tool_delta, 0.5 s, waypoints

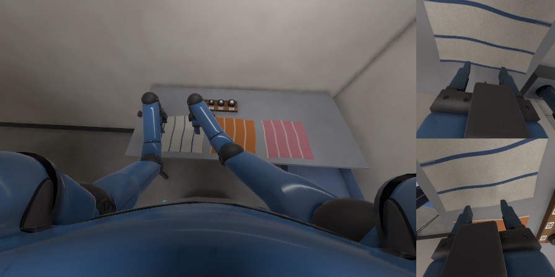R -61 713 488, 0 100 0, 3 0 100, 66. L -278 712 496, 0 100 0, -4 0 -100, 66. Base. Camera 1586, 0 87 50, 100 0 0

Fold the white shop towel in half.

R501504559500500501500 L497496559500500500500 B500500500
